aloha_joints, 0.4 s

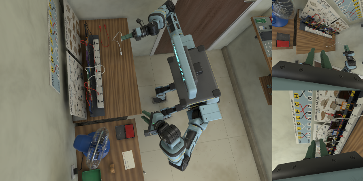R joints 98 92 -37 142 54 -59 -48, 480 -354 345, 97 6 -23, -20 -32 -93, 15. L joints 128 45 -39 101 106 -97 -121, 477 186 429, 36 -63 -69, -25 -78 58, 22. Torso joints 356. Base. Camera 669 304 1436, -17 -25 -95, -97 22 11
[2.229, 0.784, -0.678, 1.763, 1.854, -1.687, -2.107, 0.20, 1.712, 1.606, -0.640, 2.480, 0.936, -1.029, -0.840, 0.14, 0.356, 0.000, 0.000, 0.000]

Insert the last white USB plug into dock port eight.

[2.229, 0.783, -0.678, 1.763, 1.855, -1.687, -2.106, 0.20, 1.484, 1.604, -0.823, 2.374, 0.495, -0.851, -1.124, 0.00, 0.356, 0.000, 0.000, 0.000]
